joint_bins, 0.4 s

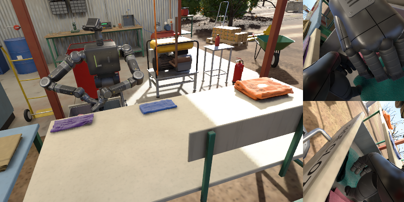R joints 35 57 -66 122 58 -38 -39, 342 -124 709, 31 5 -95, 1 100 5, 39, tips 15 20 124, 21 74 125, 4 74 126, -13 75 121, -27 76 109. L joints 63 10 -86 82 65 -48 -23, 435 -125 709, 14 1 -99, 0 100 1, 40, tips 15 -19 124, 21 -74 125, 4 -74 125, -12 -75 121, -27 -77 110. Torso joints 240. Base. Camera 1762 17 1516, -85 20 -48, 26 96 -6

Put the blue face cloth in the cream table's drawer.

139 133 135 145 131 107 141 105 128 128 128 128 128 128 128 128 128 128 128 128 128 128 128 136 131 135 140 133 118 134 106 128 128 128 128 128 128 128 128 128 128 128 128 128 128 128 128 128 128 128
